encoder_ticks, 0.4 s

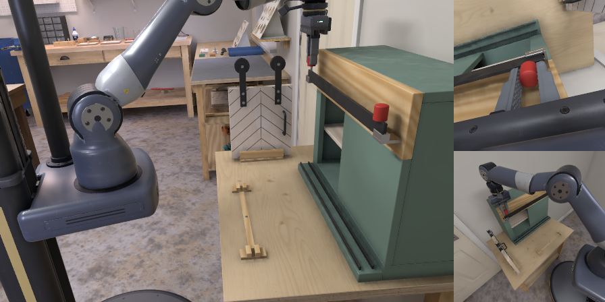R joints -7 54 25 0 101 22, 669 76 377, -1 0 -100, 25 97 0, 22. Torso joints 516. Base. Camera 126 -831 561, 26 87 -41, 95 -31 -5
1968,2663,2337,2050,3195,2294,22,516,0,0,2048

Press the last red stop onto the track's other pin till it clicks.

1968,2659,2385,2050,3150,2294,0,516,0,0,2048
